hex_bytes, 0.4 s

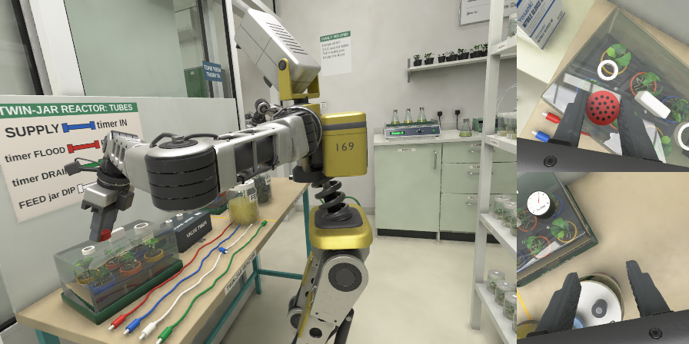R -48 166 1302, -33 91 26, 63 0 78, 49. L -383 227 588, -44 90 5, 12 0 99, 32. Base. Camera 408, -2 21 98, 99 10 0

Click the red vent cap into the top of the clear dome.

8008008008008008008D28F380B8C7800800800CBB800800800
